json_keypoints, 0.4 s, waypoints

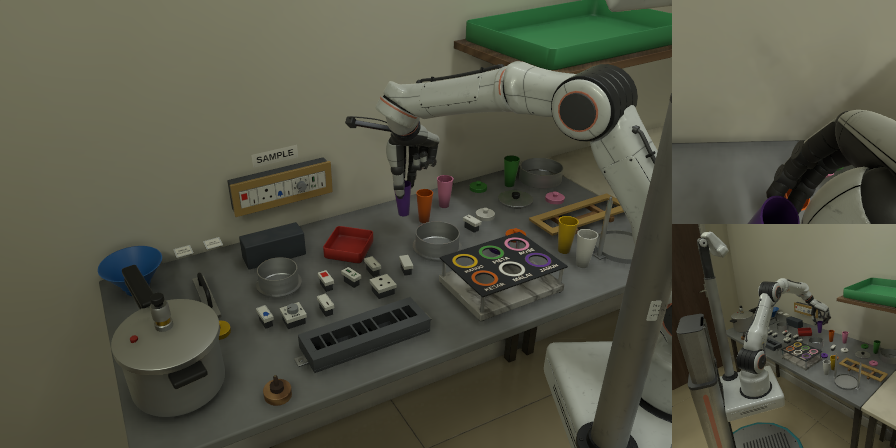R 638 430 144, 0 1 -100, 96 -28 0, 35, tips 22 37 176, 33 93 179, 9 92 177, -14 57 85, -30 57 77. Base. Camera -692 509 842, 85 6 -52, 4 -100 -6
{"arm": {"points": [638.0, 428.4, 264.5, 611.5, 437.6, 144.6, 664.2, 422.2, 144.4], "thumb": [21.6, 36.6, 176.5], "index": [33.4, 93.4, 178.5], "middle": [8.6, 92.0, 177.4], "ring": [-13.7, 57.3, 85.4], "little": [-29.8, 57.1, 77.0]}, "base": [0.0, 0.0, 0.000]}

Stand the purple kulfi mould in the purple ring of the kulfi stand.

{"arm": {"points": [579.9, 353.2, 288.1, 560.8, 361.7, 168.2, 597.7, 346.4, 167.9], "thumb": [21.6, 43.9, 175.3], "index": [32.9, 89.6, 177.7], "middle": [8.6, 90.0, 177.5], "ring": [-14.6, 58.5, 81.0], "little": [-30.2, 58.6, 72.9]}, "base": [-0.1, 0.0, 0.000]}
